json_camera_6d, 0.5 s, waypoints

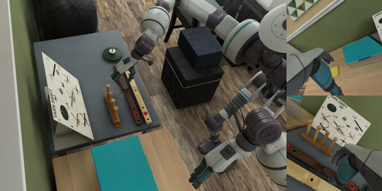R -109 -87 1521, -7 61 79, -94 23 -26, 42, tips 21 26 153, 34 88 155, 9 89 154. L 230 259 922, -7 61 79, 82 -42 40, 119, tips 22 14 152, 30 -130 154, 6 -130 154. Base. Camera 1210, 8 -62 -78
{"right": {"position": [-0.109, -0.087, 1.521], "rotation": [0.340, 0.759, -0.555, -0.938, 0.227, -0.263], "gripper": 0.042, "thumb": [0.021, 0.026, 0.153], "index": [0.034, 0.088, 0.155], "middle": [0.009, 0.089, 0.154]}, "left": {"position": [0.230, 0.259, 0.922], "rotation": [-0.571, -0.673, 0.470, 0.818, -0.415, 0.399], "gripper": 0.119, "thumb": [0.022, 0.014, 0.152], "index": [0.030, -0.130, 0.154], "middle": [0.006, -0.130, 0.154]}, "base": [0.000, 0.000, 0.000]}

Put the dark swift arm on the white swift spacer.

{"right": {"position": [-0.109, -0.081, 1.527], "rotation": [0.342, 0.756, -0.558, -0.937, 0.227, -0.266], "gripper": 0.042, "thumb": [0.021, 0.027, 0.153], "index": [0.034, 0.089, 0.155], "middle": [0.009, 0.090, 0.154]}, "left": {"position": [0.230, 0.258, 0.922], "rotation": [-0.571, -0.672, 0.471, 0.817, -0.413, 0.403], "gripper": 0.119, "thumb": [0.022, 0.014, 0.152], "index": [0.030, -0.130, 0.154], "middle": [0.006, -0.130, 0.154]}, "base": [0.000, 0.000, 0.000]}
